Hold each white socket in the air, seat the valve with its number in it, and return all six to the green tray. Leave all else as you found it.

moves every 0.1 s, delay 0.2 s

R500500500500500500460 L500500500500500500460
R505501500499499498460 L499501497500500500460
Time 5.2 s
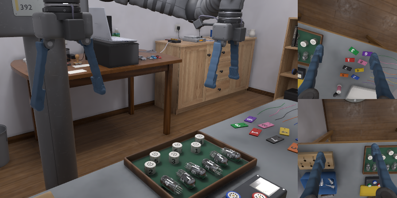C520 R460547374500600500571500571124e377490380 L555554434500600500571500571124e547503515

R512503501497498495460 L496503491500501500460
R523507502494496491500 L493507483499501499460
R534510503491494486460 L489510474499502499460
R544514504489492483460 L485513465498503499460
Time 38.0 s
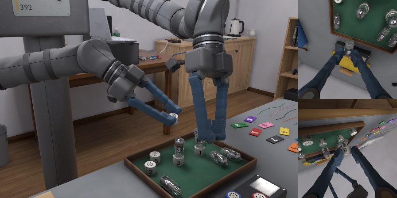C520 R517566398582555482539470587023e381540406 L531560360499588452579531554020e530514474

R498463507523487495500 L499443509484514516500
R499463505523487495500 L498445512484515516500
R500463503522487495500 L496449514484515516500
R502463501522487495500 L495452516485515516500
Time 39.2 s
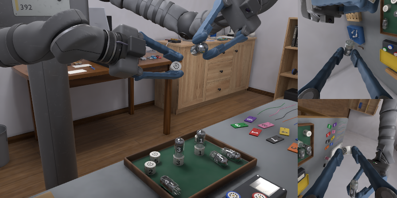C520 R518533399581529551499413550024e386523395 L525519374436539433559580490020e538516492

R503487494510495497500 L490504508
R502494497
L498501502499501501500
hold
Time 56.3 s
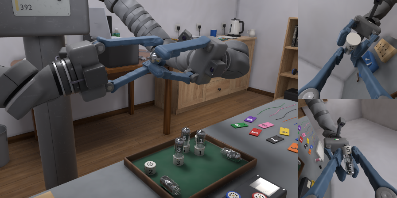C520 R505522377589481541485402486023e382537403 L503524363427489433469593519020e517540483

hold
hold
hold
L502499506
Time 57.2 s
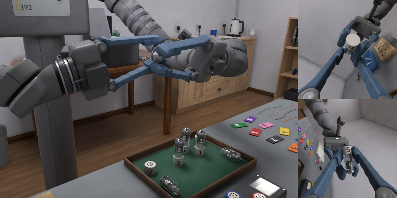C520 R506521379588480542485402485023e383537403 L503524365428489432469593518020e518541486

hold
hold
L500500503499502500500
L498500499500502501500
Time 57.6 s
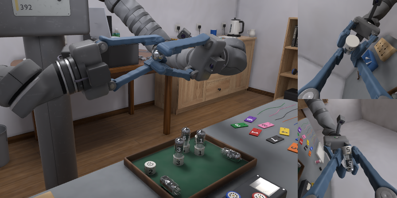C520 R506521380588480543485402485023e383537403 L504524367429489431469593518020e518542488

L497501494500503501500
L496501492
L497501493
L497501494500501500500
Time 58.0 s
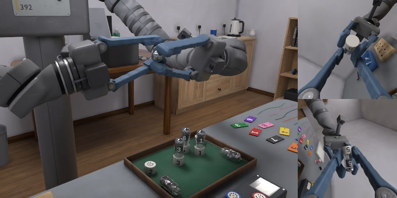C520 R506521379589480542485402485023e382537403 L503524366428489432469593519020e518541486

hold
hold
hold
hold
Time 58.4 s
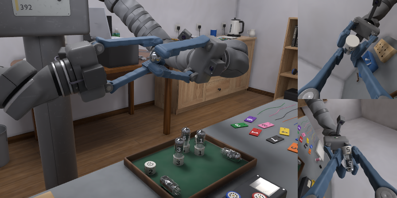C520 R505522377589480541485402485023e382537403 L502524364427489433469593519020e517540484

L500500500
L501500502500500500510
hold
hold
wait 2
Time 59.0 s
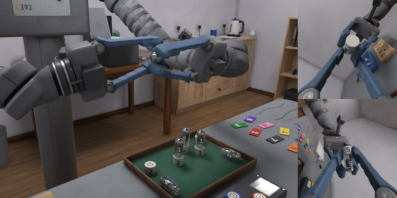C520 R505522377589480541485402485023e382537403 L503524364427489433469593519020e518540484

hold
R499500500
R494499499499500500500 L502501500
R489498498498501501500 L504501501
R487499498493503504500 L507502501
R489502499487506508500 L509502501
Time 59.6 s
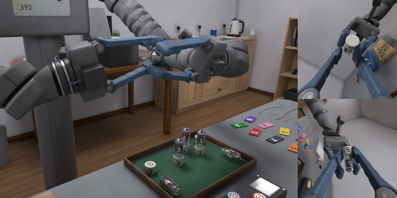C520 R505521377589480541485402485023e382537403 L503524364427489433469593519030e518540484

R492506499482507510500 L511503502
R494510500480508512500 L512503502
R497515501479509512500 L512504502502499501500e499500498
R499519502479509512500e476498491 L512504502504499501500e498501498
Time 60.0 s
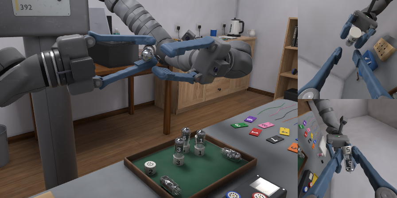C520 R501522377592491538491400497023e374538400 L505525365427489433469593519030e518540484

R501524504479509512500e480497492 L511504502507499502500
R502526504478509513500e483496492 L512505504508499503500
R504530504478510513500e485494492 L512506505510499503500
R505532505478510513500e489494493 L511507507510499503500
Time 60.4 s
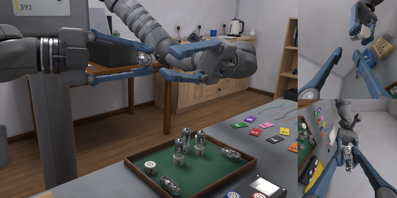C520 R501527377595511529505402520023e367537397 L509526365427491432468592522030e518540483

R506534505479510513500e494496496 L510508508510499503500
R507535506479509513500 L510508509510499504500
R508537505479509513500 L509508510510499504500
R508538505478509512500 L509509511510499504500
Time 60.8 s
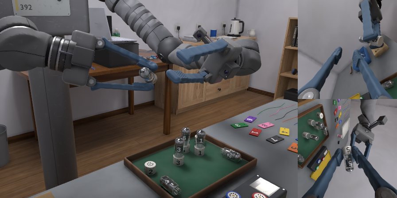C520 R502537379595530514522411541023e363535395 L513528367428496431464588531030e521538486

R509539505478510512500 L509509511510500503500
R509538506478510512500 L509510512511500503500
R510537505478510513500 L509509512511500503500
R509537505478510513500 L508510513511499504500
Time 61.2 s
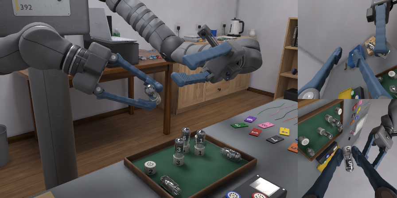C520 R505550381590543496537427557023e365537397 L516531370429500430460582540030e523538490

R509536504478510513500 L508510514510499504500
R508535504478510513500 L507511514510499504500
R507533503478510512500 L508511514510499503500
R506531502478510512500 L507510514510499503500
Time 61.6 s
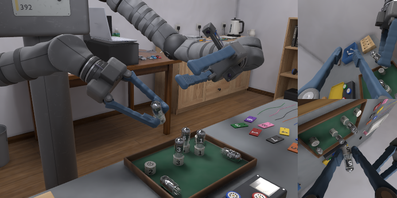C520 R508562382582552476552448567023e373543405 L518534374429506430457575550030e526536495

R505529502478510513500 L508510514510499503500
R504525502478510513500 L507510513510500503500
R503521501479510512500 L507509512510500503500
R501517500481509511500e523503522 L506508511509500503500
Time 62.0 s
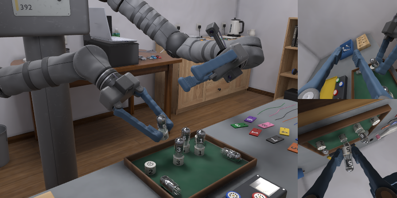C520 R510572383572554456565472571023e381548415 L521537379430511430454568557030e529535499

R500517500486506508500 L507507510508499503500
R500518500491504505510 L506507509507499502500
R500518500 L505506508506500502500
R500516500 L504505506505500502500
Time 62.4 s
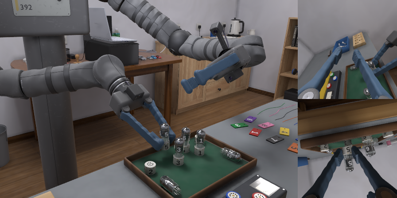C520 R511578383560551438574496568023e388550422 L523540383430516431451560563030e531533502

R499511500 L503503504504500501500
L502502502
hold
hold
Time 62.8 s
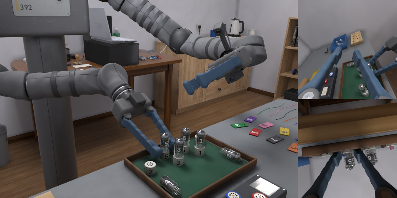C520 R511583383558549435575500566034e389550424 L524542385430518431449555566030e532532504

L500500500
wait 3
R500498501 L497503499496504496503
R499497502 L494507497493508491500
R497495504 L491510495489511487500
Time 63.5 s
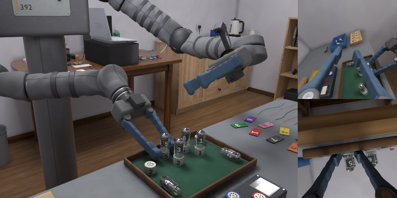C520 R510584383558550435575499566034e389551424 L524542385430519432450555567030e532532504

R496495505 L490511494488513484500
R495493505 L489512494487513483500
R494492506 L488512494487514482500
R493490507 L488513494487514483500
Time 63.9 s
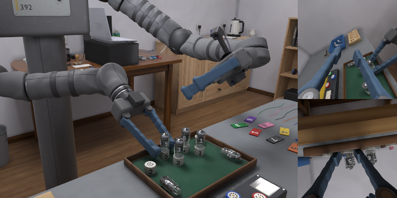C520 R510582384558550435575499567034e388551425 L522545384425521437463566565033e531532499

R492489508 L488512493487514483500
R491488509e493504500 L488513493487514483500
R488488508 L488513493487514482500
R485487507 L488513493487514482500
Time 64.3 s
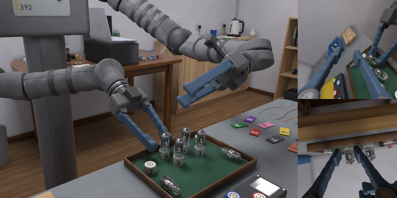C520 R508579386558550435575499567034e387553425 L519548382421527445486580559033e529531490

R481488505 L488513493487514482500
R478488504 L487513492487514483500
R476489503 L488514492487514483500
R474490501 L487513492486514483500
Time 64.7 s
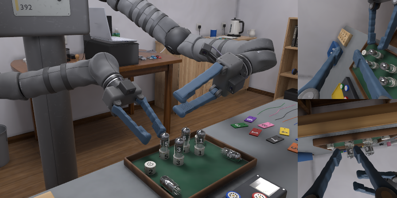C520 R503576389558550435575500567034e383554425 L515552380419535453511588546033e527529483

R474490500e478506497 L488514493487513482500
R473491500e477505496 L488513493487513482500
R473491499 L489513493487514483500
R472491498 L489513492487514483500
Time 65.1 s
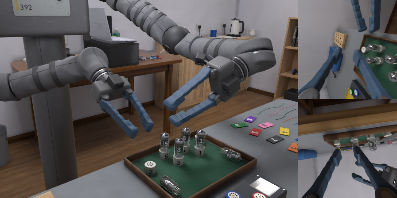C520 R495572389558550435575499567034e376557425 L511557377420544459534589529033e524528477

R472492498 L489513492487514483500
R472492499 L489513493486514483500
R472492499 L490513493486514482500
R473492498e477502497 L491513493487514482500
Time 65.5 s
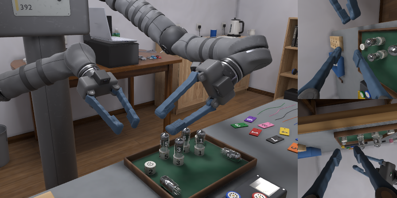C520 R487569389558550435575499567034e368559424 L507561375423553464553584510033e522528473

R474493498e478501496 L491513493487513483500
R475493498 L491512493487513483500
R476493498 L492512494487513483500
R478493498 L493512495486514482500
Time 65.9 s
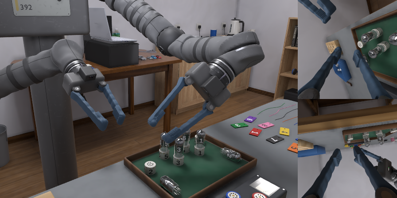C520 R478567389558550435575499567034e361560423 L504565373429562467568572489033e519529471

R479494498 L493512495486514483500
R480494499 L493512495487514483500
R481495499 L494512495487514483500
R482495499 L495511495487514482500
